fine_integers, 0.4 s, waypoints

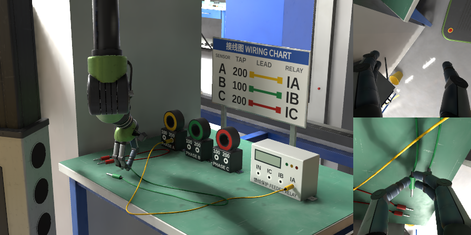R 352 -146 38, 0 1 -100, -96 28 0, 5, tips 0 -11 143, 12 11 146, -12 11 146. L 286 220 137, 40 0 -92, -92 0 -40, 126, tips 0 75 145, 12 -74 147, -12 -74 147. Base. Camera -1151 -805 681, 91 30 -28, 31 -95 0
35198,-14570,3754,-18842,24996,110,517,0,-1136,14334,1151,1077,14587,-1152,1107,14620,28614,22002,13712,-19936,19988,-4105,12610,0,7517,14544,1152,-7406,14655,-1151,-7406,14655,0,0,0

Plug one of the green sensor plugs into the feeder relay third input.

34296,-23166,8112,-14323,28035,87,0,0,737,13448,1151,-505,13892,-1151,-587,13824,28597,21995,13718,-19933,19988,-4095,12610,0,7519,14542,1151,-7410,14652,-1151,-7410,14652,-4,4,1
